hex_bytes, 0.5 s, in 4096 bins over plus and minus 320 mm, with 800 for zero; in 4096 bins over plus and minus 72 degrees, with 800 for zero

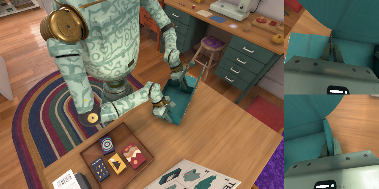R 150 718 390, 51 82 -27, -48 1 -88, 13. L 253 680 587, 48 83 -29, -52 0 -86, 14. Base. Camera 746, 0 79 61, 100 0 0

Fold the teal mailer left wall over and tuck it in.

800800800800800800E1283D6AD72E80C6CA7E8E08800800800
